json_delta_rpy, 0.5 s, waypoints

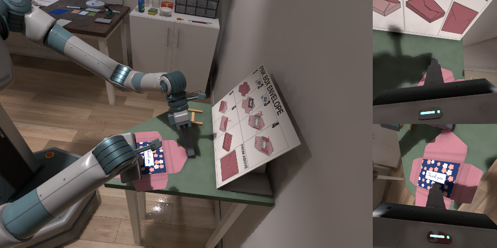R 640 19 22, -8 55 -83, 49 -70 -51, 0. L 799 118 20, 44 -31 -84, 28 -84 46, 0. Base. Camera 839 -350 611, -11 71 -70, 95 27 12

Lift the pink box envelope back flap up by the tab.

{"right": {"position": {"x": -0.3, "y": -0.6, "z": -5.6}, "rotation": {"roll": -0.4, "pitch": 0.0, "yaw": 0.0}}, "left": {"position": {"x": -6.3, "y": -3.3, "z": 5.6}}}
